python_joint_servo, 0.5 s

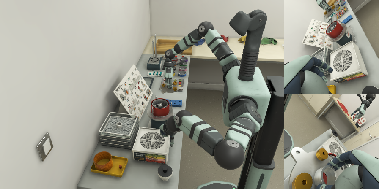R joints 143 36 -16 94 -26 -57 -103, 436 -342 272, -1 0 -100, 0 100 0, 35, tips 13 15 104, 20 62 106, 5 63 105, -9 36 47. L joints 132 72 56 132 48 -13 -85, 389 197 293, 0 0 -100, -49 87 0, 41, tips 13 -2 104, 12 -76 106, 5 -37 63, -8 -34 56. Torso joints 817. Base. Camera 303 1048 1118, 19 -81 -55, -98 -20 -5
right.servo_j([2.501, 0.630, -0.284, 1.646, -0.450, -0.998, -1.795])
right.gripper.move(0.035)
right.move_thumb(0.013, 0.015, 0.104)
right.move_index(0.020, 0.062, 0.106)
right.move_middle(0.005, 0.063, 0.105)
right.move_ring(-0.009, 0.036, 0.047)
left.servo_j([2.303, 1.253, 0.970, 2.302, 0.843, -0.221, -1.489])
left.gripper.move(0.041)
left.move_thumb(0.013, -0.002, 0.104)
left.move_index(0.012, -0.076, 0.106)
left.move_middle(0.005, -0.037, 0.063)
left.move_ring(-0.008, -0.034, 0.056)
torso.move(0.817)
base.move(0.000, 0.000, 0.000)

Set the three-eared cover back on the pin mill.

right.servo_j([2.380, 0.508, -0.037, 1.640, -0.418, -0.868, -1.605])
right.gripper.move(0.020)
right.move_thumb(0.015, 0.046, 0.094)
right.move_index(0.018, 0.047, 0.102)
right.move_middle(0.005, 0.047, 0.099)
left.servo_j([2.304, 1.255, 0.970, 2.304, 0.843, -0.221, -1.489])
left.move_index(0.013, -0.075, 0.106)
left.move_ring(-0.008, -0.034, 0.055)
